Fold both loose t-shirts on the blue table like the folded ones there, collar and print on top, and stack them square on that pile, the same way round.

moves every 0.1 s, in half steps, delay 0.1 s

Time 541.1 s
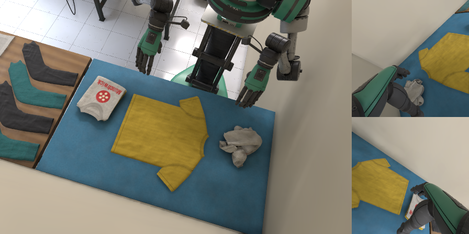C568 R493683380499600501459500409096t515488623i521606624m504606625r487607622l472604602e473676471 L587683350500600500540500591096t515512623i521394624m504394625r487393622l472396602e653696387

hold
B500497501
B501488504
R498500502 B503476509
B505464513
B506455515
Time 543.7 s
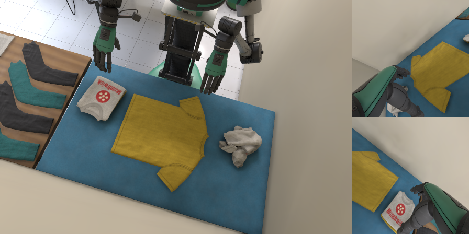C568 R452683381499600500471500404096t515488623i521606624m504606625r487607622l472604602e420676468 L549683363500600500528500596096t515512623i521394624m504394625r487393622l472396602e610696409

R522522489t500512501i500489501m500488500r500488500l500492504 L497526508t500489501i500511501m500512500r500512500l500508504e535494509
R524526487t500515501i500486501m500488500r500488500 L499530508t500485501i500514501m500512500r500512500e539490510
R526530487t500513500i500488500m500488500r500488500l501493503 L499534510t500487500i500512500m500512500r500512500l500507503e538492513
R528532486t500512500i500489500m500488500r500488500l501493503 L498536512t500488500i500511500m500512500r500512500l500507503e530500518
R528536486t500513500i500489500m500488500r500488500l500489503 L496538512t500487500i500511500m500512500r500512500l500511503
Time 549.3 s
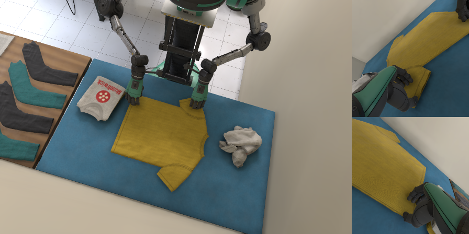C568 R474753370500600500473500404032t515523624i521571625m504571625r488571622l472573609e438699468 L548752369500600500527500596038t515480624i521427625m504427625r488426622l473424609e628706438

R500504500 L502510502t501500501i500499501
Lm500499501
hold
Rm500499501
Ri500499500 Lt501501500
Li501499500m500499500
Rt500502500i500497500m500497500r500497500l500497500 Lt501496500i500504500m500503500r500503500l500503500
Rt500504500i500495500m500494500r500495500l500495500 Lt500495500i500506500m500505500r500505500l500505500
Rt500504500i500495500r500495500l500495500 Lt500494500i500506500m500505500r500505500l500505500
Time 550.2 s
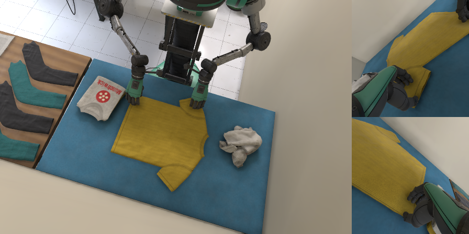C568 R474753370500600500473500404030t515524624i521569625m504569625r488569622l472571609e438700468 L548752369499600500527500596036t515479625i521428626m504428625r488428622l473426609e628706438

Rt500504500i500494500m500495500r500495500l500495500 Lt500494500i500507500m500505500r500505500l500505500
Rt500504500i500495500m500495500r500495500l500495500 Lt500494500i500507500m500505500r500505500l500505500
Rt500504500i500494500m500495500r500495500l500495500 Lt501494500i500507500m500505500r500505500l500505500
Rt500504500i500494500m500495500r500495500l500495500 Lt501493499i500508499m500505500r500505500l500505500
Rt500504500i500494500m500495500r500495500l500495500 Lt501493499i500508499m500505500r500505500l500505500
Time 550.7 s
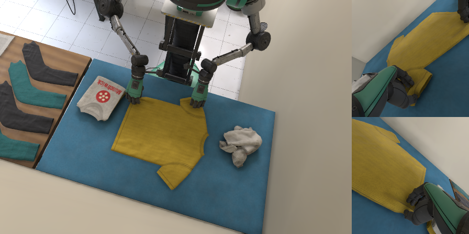C568 R474753370500600500473500404017t515530624i521562626m504561625r488562622l472564609e438699468 L548752369499600500527500596023t514473625i521436626m504435625r488435622l473433609e628706438

Rt500504500i500494500m500495500r500495500l500495500 Lt500494500i500507500m500505500r500505500l500505500
Rt500504500i500494500m500495500r500494500l500495500 Lt500495500i500506500m500505500r500505500l500505500
Rt500504500i500493499m500495500r500494500l500495500 Lt500495500i500507500m500505500r500505500l500505500
Rt500505500i500493499m500495500r500494500l500495500 Lt500494500i500508499m500505500r500505500l500505500
Rt500505500i500494499m500494500r500494500l501495500 Lt500494500i500508498m500505500r500505500l500505500
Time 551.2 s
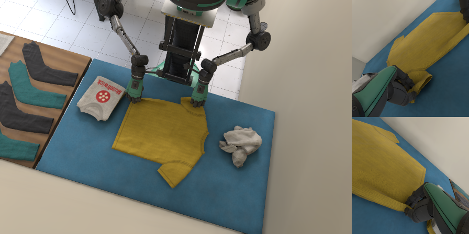C568 R474753370500600500473500404002t515535625i521552626m504553626r488553622l472555609e438699468 L548752369499600500527501596006t515466625i521446626m504444625r488444622l473442609e628706438

Rt500506500m500494500r500495500l501495500 Lt500493500m500505500r500506500l500505500
Rt500505499i500497499m500497499 Lt501499499m500506500r500506500l500505500
Rt501520493i499489496m500495497 Li499502499m500506499r500505500l500505500
Rt504535484i497481491m501491495 Lt501488497i499506498m500502499l500504500
Rt506545475i496475487m501488493 Lt503471490i498513495m500504497
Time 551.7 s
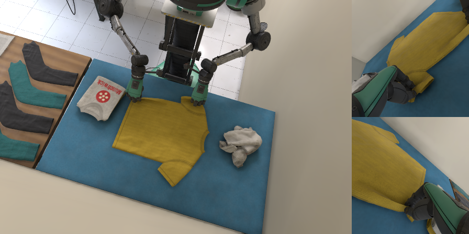C568 R474753370500600500473500404000t516537625i522549625m504549625r488547622l473549609e438699468 L548752369499600500527500596000t515465625i521451625m504451626r487452622l472449609e628706438

Lt506458479i498520490m501508494
Rt505543475 Lt507455474i498525487m501510493
Rm500488493 Lt507456475m501511494
hold
hold
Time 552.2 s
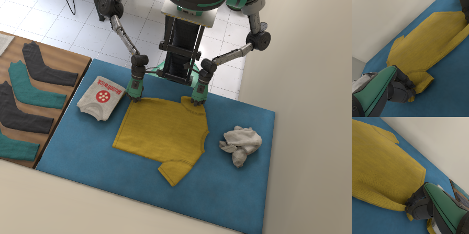C568 R474753370500600500473500404000t516539625i522550626m505548625r488547622l473549609e438699468 L548752370500600500527500596000t514461625i521449626m503450625r488453622l472451609e628706438

R498504498
Lt507456475
L500508498
hold
Li497527486m503511494
hold
L502508500
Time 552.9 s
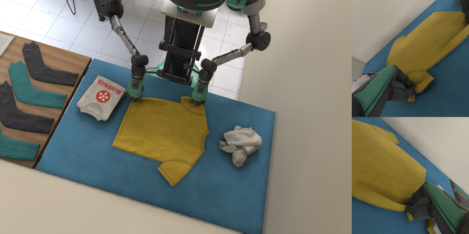C568 R474753370500600500473500404000t515540625i522550626m503547625r488547622l473549609e438699468 L548752370500600500527500596000t515460625i522448626m502451624r488453622l472451609e628706438

L502506500m503510495
hold
hold
hold
L500506500
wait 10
L500500500
R500502498502502498500 L500492498
R498498498 L501486496
R498496498502500498500 L499480496502500498500
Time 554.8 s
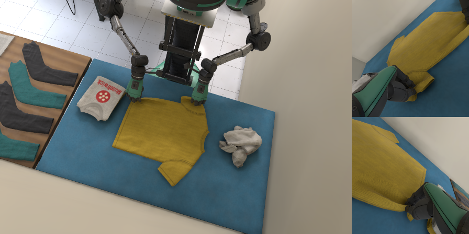C568 R474753370501600501472501404000t515540624i522551626m503547625r488547622l473549609e438699467 L548751369500600500527500596000t515459625i522447626m502451625r488453622l472451609e628706438

R498494498504500501500 L499478496
R500492498504500501500 L497476494
R501492496504500499500 L497474490502500500500
R499490494 L496472485
R499490494504500499500 L496472483502500500500
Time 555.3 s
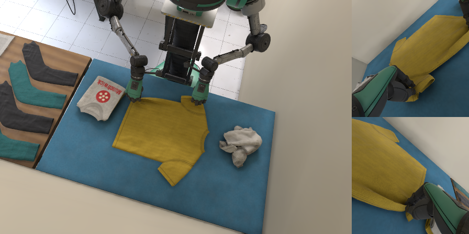C568 R474751369501600504472505404000t515540624i522551626m503547625r488547622l473549609e438699466 L547744367501600502527498596000t515459625i522447626m502451625r488453622l472451609e626705434

R499490494504500499500 L495472481502500498500
R499490494504500499500 L493474477504500499500
R499490492504500499500 L492472473
R497490490506500499500 L492472469502500500500
R497490490506500499500 L491474466502500500500
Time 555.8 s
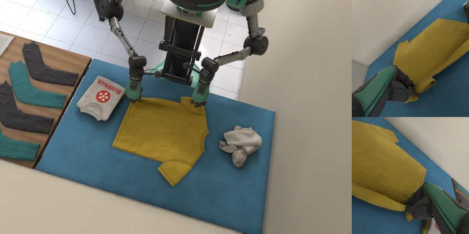C568 R473749367503600509472509404000t515540624i522551626m503547625r488547622l473549609e439698462 L545737360501600504527495596000t515459625i522447626m502451625r488453622l472451609e622705428

R498490488504498499500 L489476464502500500500
R498490488504498499500 L489478460502500498500
R496490487506500499500 L488482458502500498500
R496492487506500499500 L488484454502500500500
R496492485506500497500 L488486454502500500500e475486464
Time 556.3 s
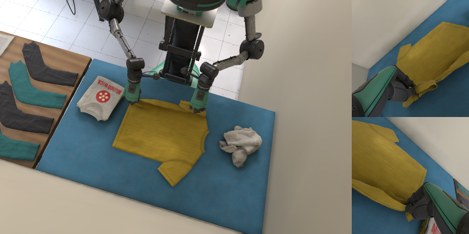C568 R472747364504599514473514405000t515540624i522551626m503547625r488547622l473549609e440696459 L542732351502600507527493596000t515459625i522447626m502451625r488453622l472451609e616704421

R496492485 L489490452502500498500
R496494485504500499500t506541476 L487494452
R496496485506500499500 L487496452502500500500
R496496485506500499500 L486500454502500500500
R498498486506500499500 L488504454502500500500
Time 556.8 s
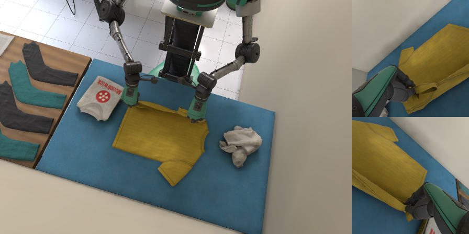C568 R471745360506598519473520406000t515540624i522551626m503547625r488547622l473549609e443694453 L538730337503599510527490596000t515459625i522447626m502451625r488453622l472451609e606699411

R496498487506500499500 L488508458502500500500
R496498487504500499500 L490510458502500500500
R497502490504500499500 L491514462502498498500
R497502490504500499500 L491516464
R497502490506500499500 L492518469502500500500
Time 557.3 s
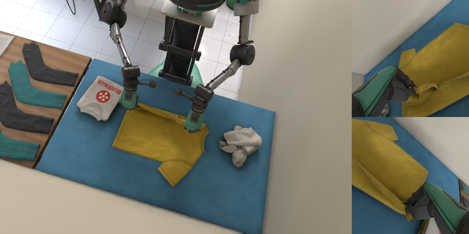C568 R470745357507597524474525407000t515540624i522551626m503547625r488547622l473549609e445693449 L536733327504599512527487595000t515459625i522447626m502451625r488453622l472451609e599696406

R497502492 L492520473
R499504492504500499500 L493522475500500500500
R499504494504500499500 L495522479500500498500
R499504494504500499500 L496522483502500498500
R499504496504500499500 L496522487
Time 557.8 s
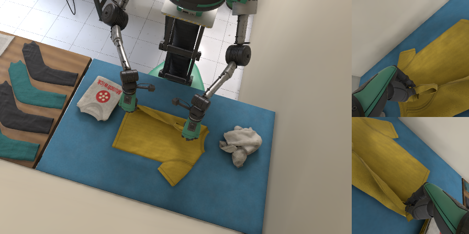C568 R470746355508596528474529408000t515541624i522551626m503547625r488547622l473549609e447692446 L534739320504599514527485595000t515459625i522447626m502451625r488453622l472451609e592693403

R501504496 L497522490
R500504498504500501500 L499520492500500500500
R500504498504500499500 L499520494502500500500
R498504498 L499518496
R498504500502500500500 L498516498
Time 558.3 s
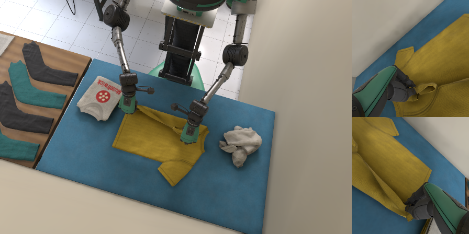C568 R470748354509594532474533409000t515541624i522551626m503547625r488547622l473549609e449691443 L533746317504599516527483595000t515459625i522447626m502451625r488453622l472451609e588692402

R500504500502500500500 L500514500
hold
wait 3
L500500500
R500500502
Rt504532483i497481491m502494496r500504500l499503501 Lt504466482i497521490m503506496r499496500l499496501
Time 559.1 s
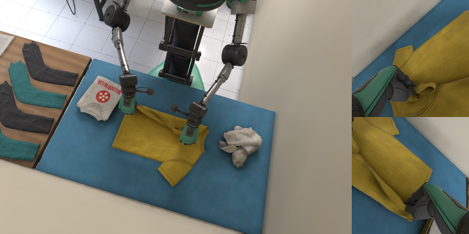C568 R470748354509594533474534410000t515541624i522551626m503547625r488547622l473549609e450691443 L533748317504599516527483595000t515459625i522447626m502451625r488453622l472451609e587692402

R500498500498500502500t501509495i499499498m500508500r499515502l498512501 Lt502491495i499502497m502490501r499484502l498487501
R500498500494500501500t500488500i499515500m501519501r499518501l499518500 L500500498498500500500t500513500i499486500m501485501r500480501l499481500
R500500500494500501500t499482500i499517499r500517499l500520500 L500500498496500501500t500519500i499483499m500484500r500485499l501481499
R498500500496500501500t500479501i499517499m501516500l501511499 Lt500523501i499483499m500485500r501492498
R498498498496500501500t500490501i500507500m501507500r501505499l501505499 L500500498498498500500t500511500i500493499m500492500r501494499
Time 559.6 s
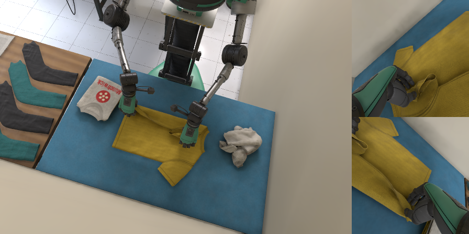C568 R470748354509595529474530408021t515529624i521566625m504565626r487566622l472569610e449692444 L533748317504599514528485595023t515471624i521433626m504435625r487434622l472430610e588693402

R499498496494500501500t500498501m500503500 L499500496496500499500t500502500i500499500
R499498496494500501500m500499500r500501500 L497500495496500501500r500498500
R499500496496500501500i500499500m500499500 L499500496
R499500496496500501500 L499500496498500502500
R501498496496500501500 L499500496496500501500
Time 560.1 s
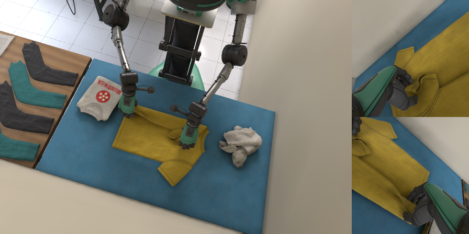C568 R469748353507597525474526407031t515524625i521570626m504569625r487570622l472572609e448692445 L532748316503599512527488595033t515477624i521429625m504429625r488429622l472427609e587693402

R499498496494500501500 L499500496
R499500496494500501500e494496501 L499500494496500501500
R499500496496500501500 L499498494496500501500
R497498494494500503500 L499500494496500501500
R497498492494502503500 L497500492494500501500
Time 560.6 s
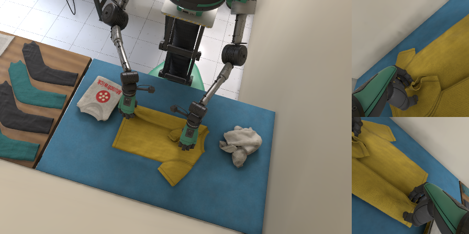C568 R469748351506598520474521406031t515524625i521570626m504569625r487570622l472572609e447692446 L532748314502600508527491596033t515477624i521430625m504429625r488429621l472427609e587693403

R497500490492502501500 L496498487492500503500
R498498488492500501500 L496498485492500503500
R496500487492500503500 L496500483492500501500
R496498485492500503500 L496500483490500501500
R496500485494500503500 L495500481490500503500
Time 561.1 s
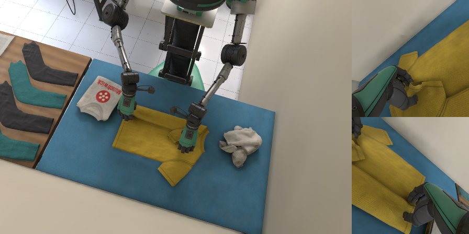C568 R468748347504599513473513405031t515524625i521570626m504569625r487570622l472572609e447692446 L531748310501600501527499596033t515477624i521430625m504429625r488429621l472427609e586693402

R494498483494500503500 L495500479492500503500
R496498483492500501500 L495498479492500503500
R496498483492500501500 L495498481492500503500
R496500485492500503500 L494498483492500503500
R496498485492500503500 L496500483492500503500
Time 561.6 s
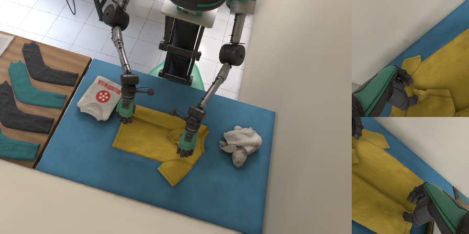C568 R466748342501600505473505404031t515524625i521570626m504569625r487570622l472572609e448692445 L529748304498600492528508596033t515477624i521430625m504429625r488429621l472427609e584691401

R496500487492500503500 L496500485492500503500
R496498487492500501500 L496500487492500503500
R497498490494500501500 L497496492492500501500
R497494490496500501500 L497494494
R497488490496500501500 L497490492496500501500
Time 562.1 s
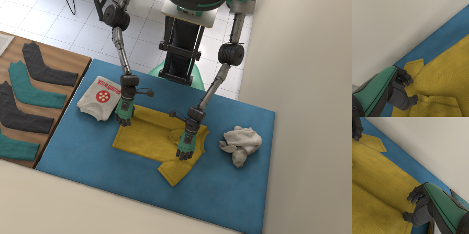C568 R465748339500600500473500404031t515524625i521570626m504569625r487570622l472572609e449692445 L528748301496599486527515595033t515477624i521430625m504429625r488429621l472427609e583691401

R497484490496500501500 L497484492
R497478492496500501500 L499478494
R497474492496500501500 L499472496498500500500
R497470492 L499470496496500501500
R497468492496500501500 L499468496496500501500
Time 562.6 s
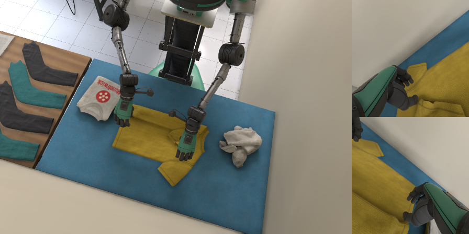C568 R464742336499600496473496404031t515524625i521570626m504569625r487570622l472572609e449691444 L527742299495599484527517595033t515477624i521430625m504429625r488429621l472427609e583690400

R497466492 L499466496
R497464494496500501500 L499462496498500502500
R499460494 L498462498496500501500
R499462496496500501500 L498462500
R501474496 L498474502498500500500
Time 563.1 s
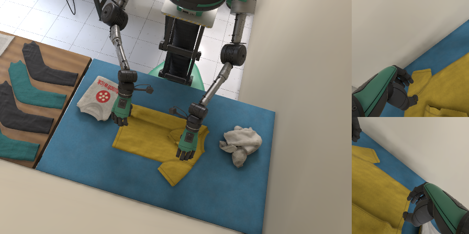C568 R464733334498600493473492404031t515524625i521570626m504569625r487570622l472572609e447689443 L527733297494598480527520594033t515477624i521430625m504429625r488429621l472427609e585689400

L500488500
R500498500
L500500500
hold
B503500500
B509500500
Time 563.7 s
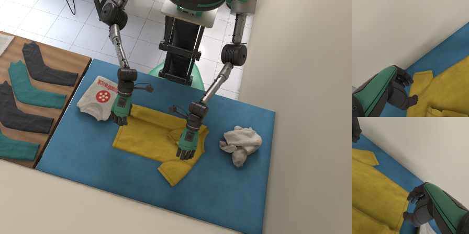C568 R464731333497600492473491404031t515524625i521570626m504569625r487570622l472572609e447688443 L527731297494598480527521594033t515477624i521430625m504429625r488429621l472427609e585689400

B517500500
B524500500
B529500500
B532500500
B534500500
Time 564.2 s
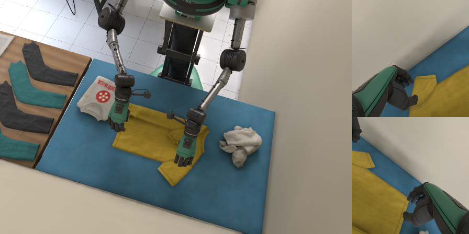C568 R461731324497600491473491404031t515524625i521570626m504569625r487570622l472572609e444688434 L524731288494598480527521594033t515477624i521430625m504429625r488429621l472427609e583689390

B533500500
B531500500
B527500500
B523500500
B516500500
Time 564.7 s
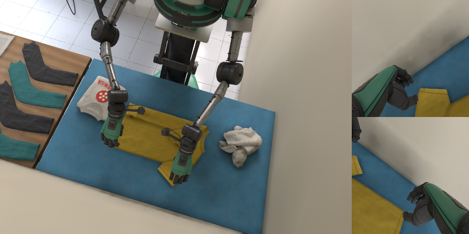C568 R456731306497600492473491404031t515524625i521570626m504569625r487570622l472572609e439688415 L519731270494598480527521594033t515477624i521430625m504429625r488429621l472427609e577689372

B508500500
hold
hold
hold
hold
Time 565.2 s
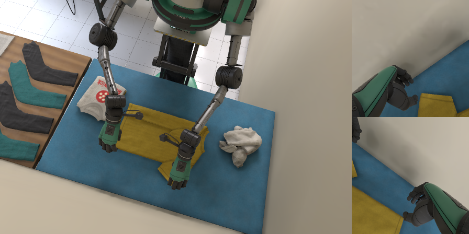C568 R455731304497600492473491404031t515524625i521570626m504569625r487570622l472572609e438688413 L518730268494598480527521594033t515477624i521430625m504429625r488429621l472427609e577689370

hold
hold
hold
hold
R500500502 L500500502
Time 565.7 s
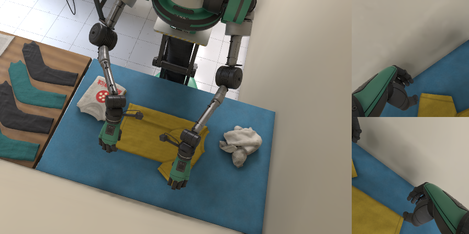C568 R455731304497600492473491404031t515524625i521570626m504569625r487570622l472572609e438688413 L518731268494598480527521594033t515477624i521430625m504429625r488429621l472427609e577689370

R500514500e514530502 L500514500e491520505
R500534500e526562504 L500534500e485548508
R500550500e528580502 L500550500e485564508
R498548498e526578502 L500548498e487566506
R500540500e524572499 L500540500500500500500e487562504
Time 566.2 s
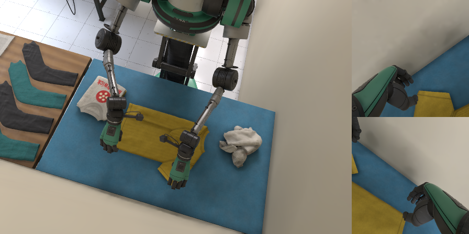C568 R455739304498600492473492404031t515524625i521570626m504569625r487570622l472572609e444703414 L518739268494598480527521594033t515477624i521430625m504429625r488429621l472427609e574701372

R500526502e522564499 L500526500e490558503
R500506500e522542499 L500506502e490536503
Re516516500 L500494500e494512503
R500492500 L500492500498500500500
hold
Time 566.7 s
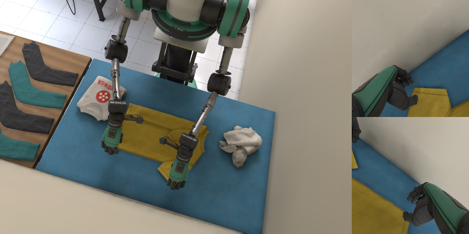C568 R455743303498600491473491404031t515524625i521570626m504569625r487570622l472572609e448713413 L518743267494598480527521594033t515477624i521430625m504429625r488429621l472427609e572709372

hold
R502504502 L498500500502500500500
R501504506502500500500 L498500500504500499500e503490490
R501504510504500499500 L500502500506500499500e506484487
R500506512 L502504500508500497500e504484486
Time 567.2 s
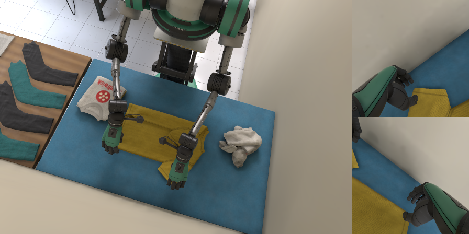C568 R455743304497600492473492404031t515524625i521570626m504569625r487570622l472572609e448713414 L518743268495598481527520594033t515477624i521430625m504429625r488429621l472427609e572708372

R500510512504500499500 L502504500508500497500
R500512512504500499500 L500508500508500497500
R499510508504500499500 L498510498508500499500
R499514508504500499500 L500512498510500497500
R501514506506500499500 L502514498510500497500
